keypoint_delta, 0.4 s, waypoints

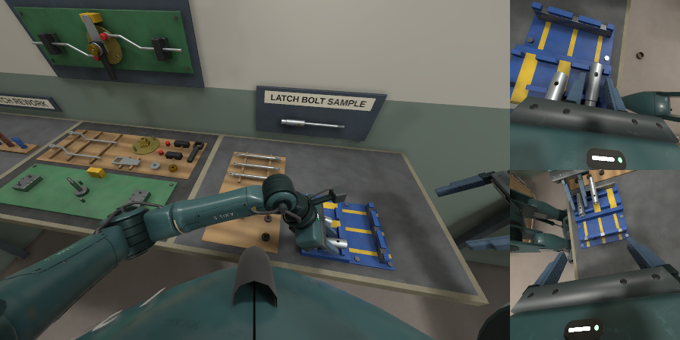R 404 339 203, -69 71 12, 17 0 98, 110. L 184 453 202, 66 74 -11, -17 0 -99, 34. Base. Camera 494, 0 72 70, 100 0 0

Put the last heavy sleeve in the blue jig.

R492502500505500544495500464 L500494500501500504499500496 B500500500
